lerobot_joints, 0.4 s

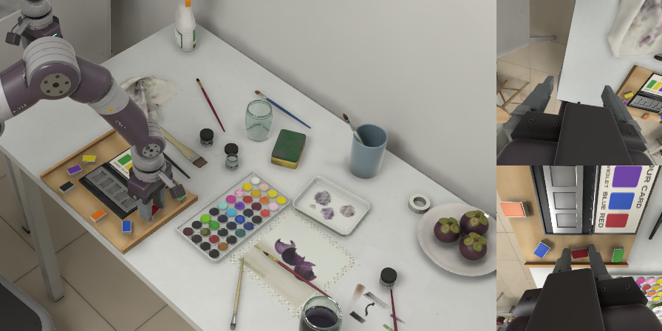R joints 33 30 21 100 0 28 -128, 381 -400 26, -1 0 -100, 100 9 -1, 36. L joints -21 28 14 84 0 55 21, 477 26 147, 0 0 -100, 0 -100 0, 94. Torso joints 590. Base. Camera -373 -1198 1385, 54 39 -74, 62 -78 4
{"right_j1.pos": 33.4, "right_j2.pos": 29.9, "right_j3.pos": 21.4, "right_j4.pos": 100.5, "right_j5.pos": -0.2, "right_j6.pos": 28.5, "right_j7.pos": -128.3, "right_grip.pos": 38, "left_j1.pos": -21.3, "left_j2.pos": 27.7, "left_j3.pos": 13.7, "left_j4.pos": 83.9, "left_j5.pos": 0.0, "left_j6.pos": 54.7, "left_j7.pos": 21.3, "left_grip.pos": 100, "t1.pos": 589.6, "forward.pos": 0.0, "left.pos": 0.0, "turn_left.pos": 0.0}

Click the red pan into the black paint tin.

{"right_j1.pos": 33.4, "right_j2.pos": 28.9, "right_j3.pos": 21.1, "right_j4.pos": 100.9, "right_j5.pos": -0.2, "right_j6.pos": 29.3, "right_j7.pos": -128.3, "right_grip.pos": 1, "left_j1.pos": -21.3, "left_j2.pos": 27.7, "left_j3.pos": 13.7, "left_j4.pos": 83.9, "left_j5.pos": 0.0, "left_j6.pos": 54.7, "left_j7.pos": 21.3, "left_grip.pos": 100, "t1.pos": 589.6, "forward.pos": 0.0, "left.pos": 0.0, "turn_left.pos": 0.0}
